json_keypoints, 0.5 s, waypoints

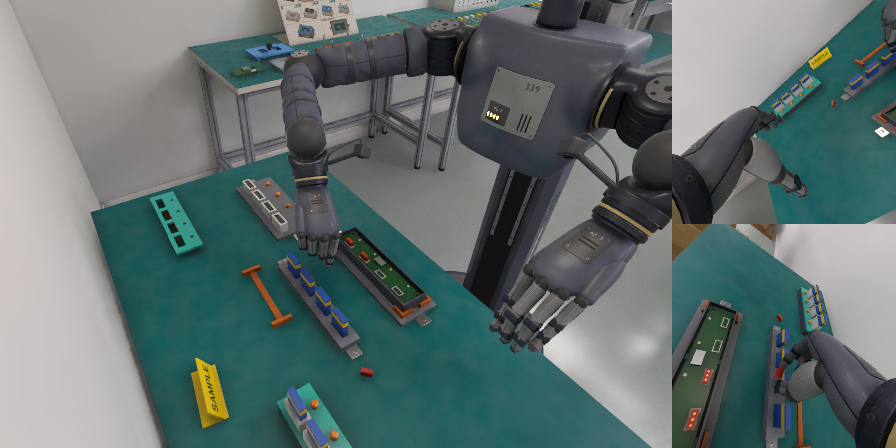R 557 -74 94, 0 0 -100, 48 88 0, 7, tips 15 30 124, 15 61 125, 6 44 64, -10 41 58, -22 41 52. L 504 276 225, 0 0 -100, -97 22 0, 96, tips 15 12 123, 21 -106 124, 4 -106 125, -13 -107 122, -28 -104 102. Base. Camera 919 356 646, -51 -57 -64, -75 66 1
{"right": {"points": [556.6, -73.4, 214.2, 550.6, -85.6, 94.2, 563.7, -61.5, 94.3], "thumb": [14.9, 30.2, 124.2], "index": [15.4, 60.8, 125.5], "middle": [6.1, 44.4, 64.2], "ring": [-9.8, 41.4, 57.8], "little": [-21.8, 41.0, 52.0]}, "left": {"points": [504.1, 275.5, 345.3, 447.9, 288.7, 225.2, 561.0, 262.9, 225.5], "thumb": [15.1, 12.0, 123.1], "index": [21.1, -105.7, 124.2], "middle": [4.0, -106.2, 125.3], "ring": [-12.5, -106.9, 121.5], "little": [-28.1, -104.4, 102.2]}, "base": [0.0, 0.0, 0.000]}

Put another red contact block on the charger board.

{"right": {"points": [482.2, 25.5, 184.2, 479.7, 16.1, 64.2, 483.2, 35.8, 64.2], "thumb": [16.0, 37.4, 122.7], "index": [16.4, 53.6, 123.4], "middle": [6.0, 44.4, 64.0], "ring": [-9.9, 41.5, 57.7], "little": [-21.3, 40.6, 52.1]}, "left": {"points": [504.2, 275.5, 345.1, 448.0, 288.7, 225.0, 561.1, 262.9, 225.3]}, "base": [0.1, 0.0, 0.000]}
